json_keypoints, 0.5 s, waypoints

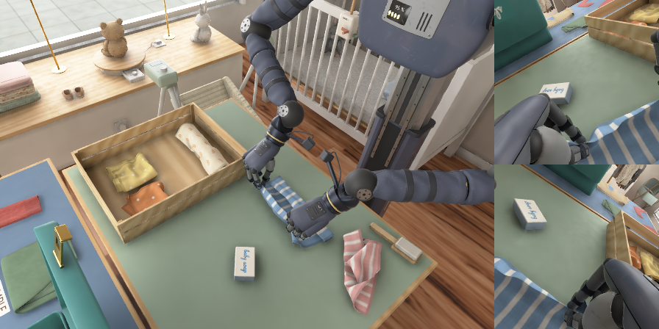R 412 -121 848, 4 9 -99, 99 -13 3, 0, tips 15 34 124, 17 48 125, 6 45 63, -10 43 56, -22 42 51. L 434 35 847, -4 -29 -96, -98 21 -3, 0, tips 16 -36 125, 17 -50 125, 6 -45 64, -10 -43 57, -22 -41 52. Base. Camera 871 329 1604, -46 -51 -72, -76 65 3
{"right": {"points": [406.8, -132.0, 967.8, 401.7, -119.3, 848.1, 421.5, -121.9, 848.7], "thumb": [14.9, 34.5, 124.2], "index": [17.2, 47.8, 124.5], "middle": [6.5, 44.8, 62.8], "ring": [-10.4, 42.7, 55.8], "little": [-21.9, 41.7, 51.1]}, "left": {"points": [438.0, 68.8, 961.5, 423.8, 36.7, 846.3, 443.4, 32.4, 846.8], "thumb": [15.7, -36.0, 125.1], "index": [16.9, -49.7, 125.1], "middle": [6.5, -44.8, 63.8], "ring": [-10.4, -42.5, 56.9], "little": [-21.6, -41.2, 51.7]}, "base": [0.0, 0.0, 0.000]}

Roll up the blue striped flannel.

{"right": {"points": [360.1, -124.4, 983.1, 365.5, -113.8, 863.2, 385.2, -116.3, 865.6], "thumb": [16.3, 50.3, 119.1], "index": [20.1, 32.2, 117.3], "middle": [6.5, 44.6, 63.0], "ring": [-10.6, 42.4, 56.0], "little": [-21.2, 41.0, 51.3]}, "left": {"points": [388.4, 76.7, 977.6, 384.1, 42.8, 862.1, 403.5, 38.5, 864.4], "thumb": [16.1, -46.2, 122.0], "index": [18.2, -41.4, 122.3], "middle": [6.5, -44.8, 63.9], "ring": [-10.4, -42.5, 57.7], "little": [-21.6, -41.2, 52.7]}, "base": [-0.1, 0.0, 0.000]}
